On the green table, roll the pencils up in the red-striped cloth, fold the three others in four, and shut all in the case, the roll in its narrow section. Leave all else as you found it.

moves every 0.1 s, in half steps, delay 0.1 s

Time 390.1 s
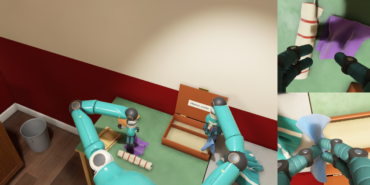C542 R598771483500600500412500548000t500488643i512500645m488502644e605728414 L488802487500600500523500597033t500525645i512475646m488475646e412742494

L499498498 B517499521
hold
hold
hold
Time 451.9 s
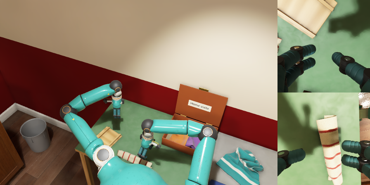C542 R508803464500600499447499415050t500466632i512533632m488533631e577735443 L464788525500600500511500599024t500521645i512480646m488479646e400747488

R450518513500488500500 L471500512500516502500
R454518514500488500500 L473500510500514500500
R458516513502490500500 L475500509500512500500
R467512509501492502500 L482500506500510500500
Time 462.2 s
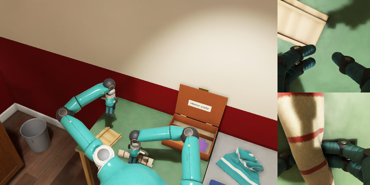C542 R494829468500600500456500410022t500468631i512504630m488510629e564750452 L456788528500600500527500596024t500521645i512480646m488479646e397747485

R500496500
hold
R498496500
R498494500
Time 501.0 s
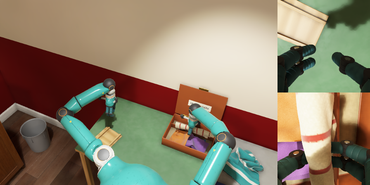C542 R584809511508598518544480588006t500486629i512508631m488509630e600735431 L456788528500600500527500596024t500521645i512480646m488479646e397748485

R504522509507500497500
R507518512505500497500
R508512518
R509506523502500499500
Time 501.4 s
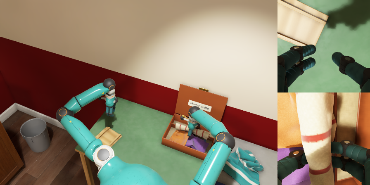C542 R586813514510597521543477587006t500486629i512508631m488509630e600737433 L456788528500600500527500596024t500521645i512480646m488479646e397748485

R511502523504500499500
R513500524
R511502523502500499500
R511502523503500497500
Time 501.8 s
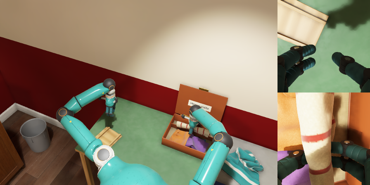C542 R588814520511597523543475587006t500486629i512508631m488509630e598740435 L456788528500600500527500596024t500521645i512480646m488479646e397748485

R511502521
R510500519502500499500
R507500514
R504500511502500500500
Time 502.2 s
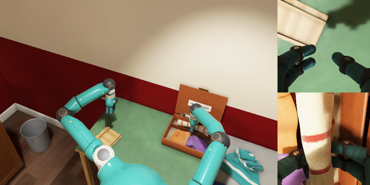C542 R590814524512596524543473586006t500486629i512508631m488509630e597743438 L456788528500600500527500596024t500521645i512480646m488479646e397748485

R501500506502500500500
hold
hold
hold
hold
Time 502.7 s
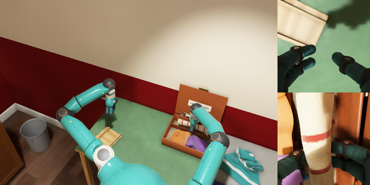C542 R590814524512596525543472586006t500486629i512508631m488509630e597743438 L456788528500600500527500596024t500521645i512480646m488479646e397748485

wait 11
R500500500498500500500
R500502500498500501500
R500502502495500503500
R501502502495500503500
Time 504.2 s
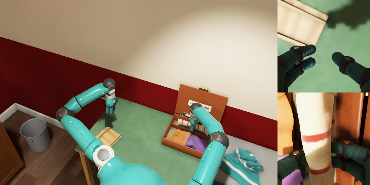C542 R590814524511596524543474586006t500486629i512508631m488509630e596744439 L456788528500600500527500596024t500521645i512480646m488479646e397748485

R501502502493500503500
hold
R500500500496500501500
R500500502
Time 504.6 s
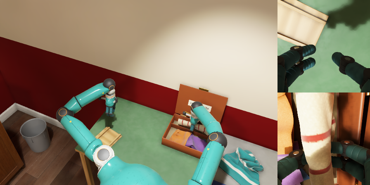C542 R591815525510598520543478587006t500486629i512508631m488509630e595746440 L456788528500600500527500596024t500521645i512480646m488479646e397748485

R500500502
hold
hold
hold
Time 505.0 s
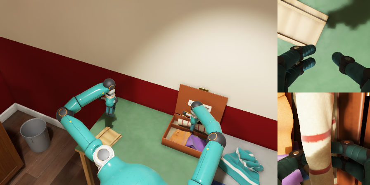C542 R591815525509598519543479588006t500486629i512508631m488509630e594746441 L456788528500600500527500596024t500521645i512480646m488479646e397748485

hold
Rt500503499i500499499m500499499
Rt500500501i500504500m500504500
Rt500498501i500506500m500506500
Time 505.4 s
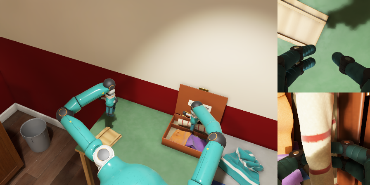C542 R591815525509598519543479588006t500486629i512509631m488509631e594746441 L456788528500600500527500596024t500521645i512480646m488479646e397748485

Ri500506500m500506500
hold
hold
hold
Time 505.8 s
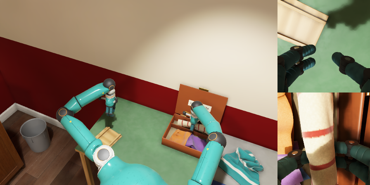C542 R591815525509598519543479588014t500484630i512515631m488515631e594746441 L456788528500600500527500596024t500521645i512480646m488479646e397748485

hold
hold
Rt500500499
hold
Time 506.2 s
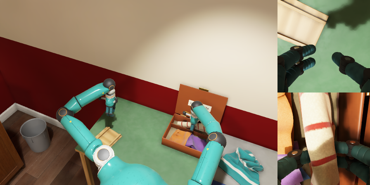C542 R591815525509598519543479588015t500484630i512515631m488515631e594746440 L456788528500600500527500596024t500521645i512480646m488479646e397748485

hold
hold
hold
hold
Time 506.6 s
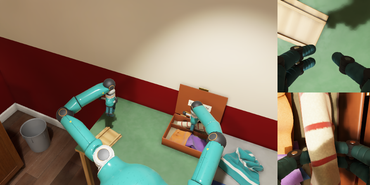C542 R591815525509598519543479588015t500483629i512515631m488515631e594746440 L456788528500600500527500596024t500521645i512480646m488479646e397748485

hold
Rt500494500i500506500m500506500
Rt500492500
Rt500492500
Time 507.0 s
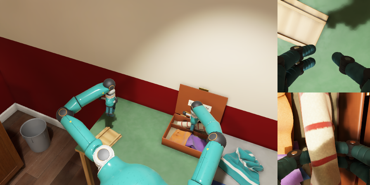C542 R591815525509598519543479588020t500481629i512518631m488518631e594746441 L456788528500600500527500596024t500521645i512480646m488479646e397748485

Rt500496500
Rt500500501
hold
Rt500502500
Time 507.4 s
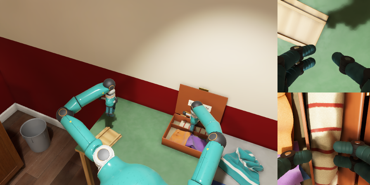C542 R591814525509598519543479588028t500476630i512521631m488521631e594746441 L456788528500600500527500596024t500521645i512480646m488479646e397748485

hold
hold
hold
hold
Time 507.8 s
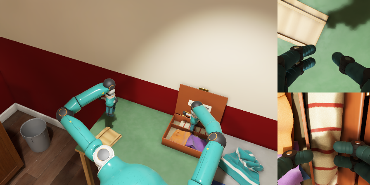C542 R591814525509598519543479588027t500477629i512521631m488521631e594746441 L456788528500600500527500596024t500521645i512480646m488479646e397748485

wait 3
R499488498
R497472493502500500500e502476490
R495456488504500499500e507462479
R492448482507500496500e510452474
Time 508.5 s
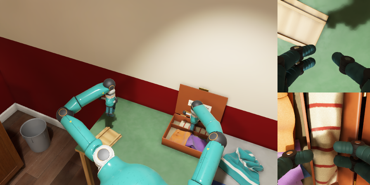C542 R590810524509597520543478587027t500477629i512521631m488521631e595742438 L456788528500600500527500596024t500521645i512480646m488479646e397748485

R489442477510498494500
R486442472512498495500
R487444470514498493500
R487446470514500493500
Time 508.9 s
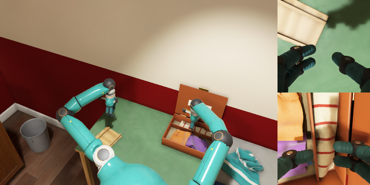C542 R588798519513595528541469586027t500477629i512521631m488521631e599730430 L456788528500600500527500596024t500521645i512480646m488479646e397747485

R486450472512500495500
R489456477509498496500e514478468
R492466484507498496500e516492477
R495476488505500497500e512496484
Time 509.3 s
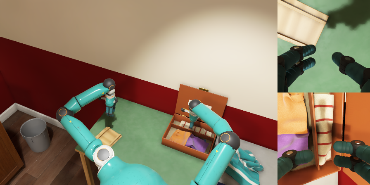C542 R585788513517591537539459583027t500477629i512521631m488521631e602725422 L456788528500600500527500596024t500521645i512480646m488479646e397748485

Re506498493
hold
R500500500500500500500
hold
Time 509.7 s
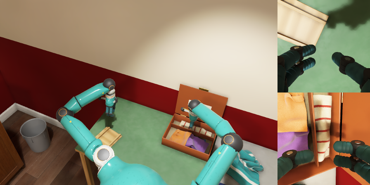C542 R585785512518591538539458582027t500477629i512521631m488521631e603724421 L456788528500600500527500596024t500521645i512480646m488479646e397748485

Ri500501500
Rt500494507i500506506m500506506
Rt500479515i500522515m500522515
Rt500465517i500540516m500541516
Rt500459510i500545509m500545509
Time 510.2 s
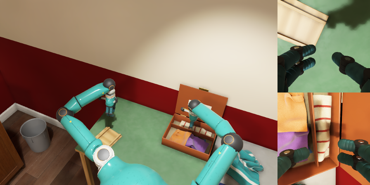C542 R585785512518591538539458582066t500459644i512541645m488541645e603724421 L456788528500600500527500596024t500521645i512480646m488479646e397748485

hold
Rt500481498
Rt500491498i500505499m500506499
hold
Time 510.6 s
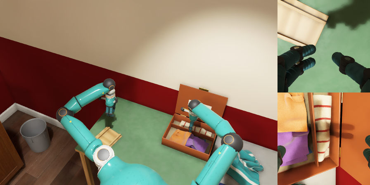C542 R585785512518591538539458582126t500427646i512573647m488573647e603724421 L456788528500600500527500596024t500521645i512480646m488479646e397748485

Rt500503500i500496500m500495500
R500494502502500499500t500514500i500488500m500487500
R500486502507500497500t500512500e508502494
R500478502511500496500t500510499i500490499m500489499e515506489
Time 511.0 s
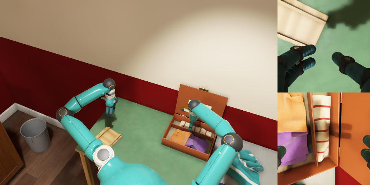C542 R585784513519589540538455581109t500437646i512563647m488563647e603724421 L456788528500600500527500596024t500521645i512480646m488479646e397748485

R502474500512500495500t500506500i500490500m500489500e517508490
R501470502514500493500t500505500i500489500m500488500e517508490
R501468504516500493500t500505500i500488500m500487500e514508491
R501468502514500493500t500506500i500489500m500488500e514508491
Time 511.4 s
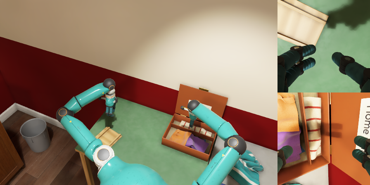C542 R585777513523584549536446576090t500443646i512551647m488550646e607726419 L456788528500600500527500596024t500521645i512480646m488479646e397748485

R501470502514500493500t500507500i500488500m500488500
R501470504514500493500t500508500i500488500m500488500
R501468504516500493500t500509500i500488500m500488500e506500491
R503470507516500493500t500509500i500488500m500488500e510508494
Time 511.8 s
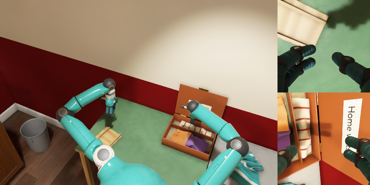C542 R585770514527577558533436569067t500452646i512537647m488536646e608726416 L456788528500600500527500596024t500521645i512480646m488479646e397748485

R506474510514500493500t500509500i500489500m500494500e507506496
R505472512514500491500t500509500i500495500m500495500
R505472514514500493500t500511500i500495500m500496500
R507474514514500493500t500512500
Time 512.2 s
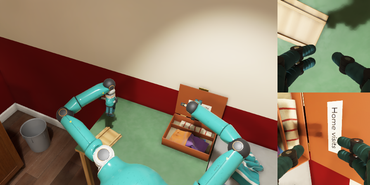C542 R587764517531568566529427562048t500463646i512529647m488528647e609726416 L456788528500600500527500596024t500521645i512480646m488479646e397748485

R508476516514500493500t500502500
R508478518514500495500t500504499i500495499m500495499
R508478520512500495500i500499500m500499500
R509478521512500495500t500507498i500497499m500498499
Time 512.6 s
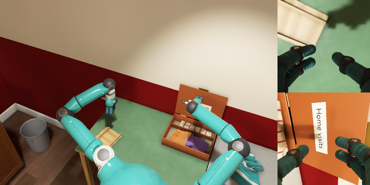C542 R589759521534560572526420554038t500469645i512524646m488524646e609726416 L456788528500600500527500596024t500521645i512480646m488479646e397748485

R509480521514498495500t500503500i500502500m500502500
R509482521514498493500i500499500m500499500
R510480519514500493500t500500501i500502501m500502501
R509480521514500493500
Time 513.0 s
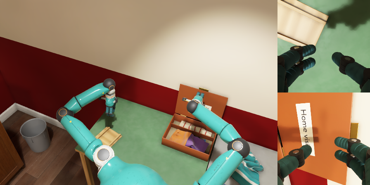C542 R591754525537551578522414546035t500472645i512525647m488525646e609727416 L456788528500600500527500596024t500521645i512480646m488479646e397748485

R509482523514500493500i500501500e495498505
R511486523512500495500
R511486525509500496500
R512490526507500497500
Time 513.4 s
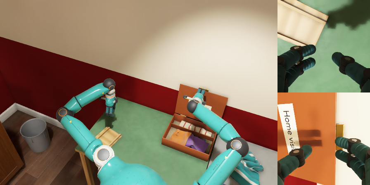C542 R593750531539543582518410539036t500473645i512525647m488526647e608727418 L456788528500600500527500596024t500521645i512480646m488479646e397748485

R512492527507500497500
R512494526505500497500
R511496523505500497500
R508496516
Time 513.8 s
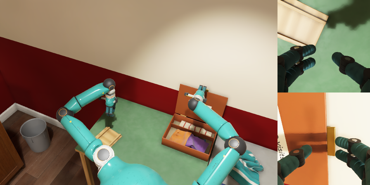C542 R596749536540539583516408535036t500473645i512526647m488526647e607729421 L456788528500600500527500596024t500521645i512480646m488479646e397748485

R505498512502500499500
hold
hold
hold
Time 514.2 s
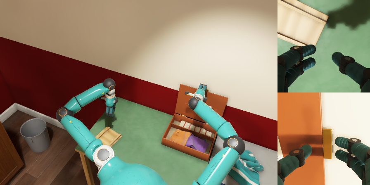C542 R597749538540538584516407534036t500473645i512526647m488526647e606729422 L456788528500600500527500596024t500521645i512480646m488479646e397748485

R501500502t500505500i500495500m500495500
R503500505
R504498507t500505500i500495500m500495500
R504498507t500501500i500499500m500499500
R504498507t500504499i500497499m500497499
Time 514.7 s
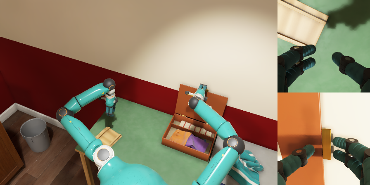C542 R597748539540538584516407534026t500478645i512521647m488521647e606730423 L456788528500600500527500596024t500521645i512480646m488479646e397748485

R504498507t500503500i500498500m500497500
R503500505t500503499m500497499
R501502502t500505499i500496499m500495499
Rt500501500i500499500m500499500
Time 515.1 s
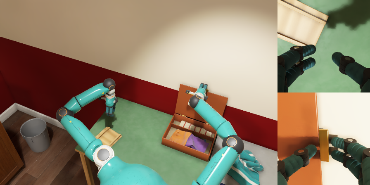C542 R598748540540538584516407534021t500481645i512519646m488519646e606730423 L456788528500600500527500596024t500521645i512480646m488479646e397748485

Rt500503499i500498499m500498499
Rt500498501i500501501m500502501
Rt500498501
hold
R501500502
R501502504
hold
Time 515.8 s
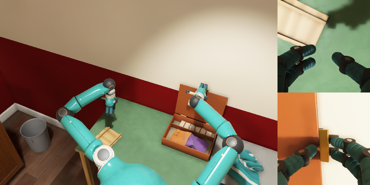C542 R598748541540538584516407534020t500481645i512518647m488518647e605730424 L456788528500600500527500596024t500521645i512480646m488479646e397748485

R500504502e498496500
R500504500e499496498
R500502500
hold
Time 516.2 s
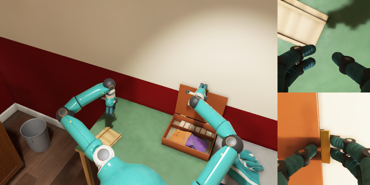C542 R598749541540537584516407534020t500481645i512518647m488518647e605730424 L456788528500600500527500596024t500521645i512480646m488479646e397748485

R500502500
R500504500
hold
R500504500
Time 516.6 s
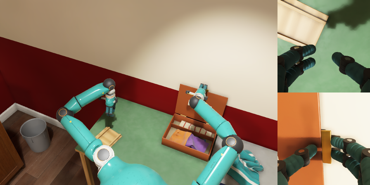C542 R598749541540537584516407534021t500481645i512519647m488519647e605730424 L456788528500600500527500596024t500521645i512480646m488479646e397748485

hold
R500504500
R500500500i500499499
Rm500498499
Ri500498499
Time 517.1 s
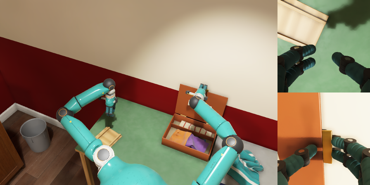C542 R598750541540537584516407534021t500481645i512519647m488519647e605730424 L456788528500600500527500596024t500521645i512480646m488479646e397748485

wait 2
Ri500498500m500498500
hold
R500502500i500498500
hold
Ri500497499
hold
R499504498
R497502493
R496502491
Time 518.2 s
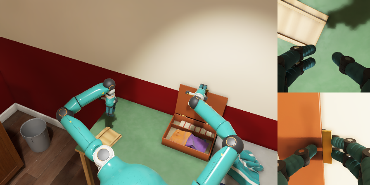C542 R598750540540537584516407534021t500481645i512519647m488519647e606730423 L456788528500600500527500596024t500521645i512480646m488479646e397748485

R495502488m500497499
R493502486
R492502482
R492502480i500496499
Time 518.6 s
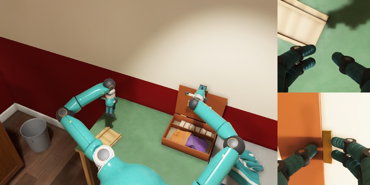C542 R596749537540537584515407534021t500481645i512519647m488519647e607730421 L456788528500600500527500596024t500521645i512480646m488479646e397748485

R491502479
R491504479
R491504479m500497499
R491504479m500496499
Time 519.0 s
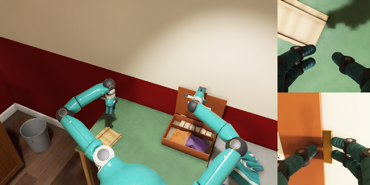C542 R594749532540537584515407534021t500481645i512519647m488519647e609729419 L456788528500600500527500596024t500521645i512480646m488479646e397748485

R492502480i500496499
R492504482
R493504484i500496499
R495504486
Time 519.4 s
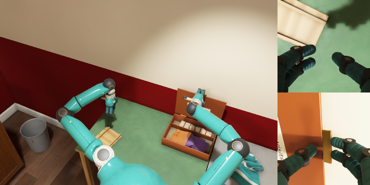C542 R592749528540537584515407534020t500481645i512518647m488518647e610728417 L456788528500600500527500596024t500521645i512480646m488479646e397748485

R496504489
R498504491
R499502496
hold
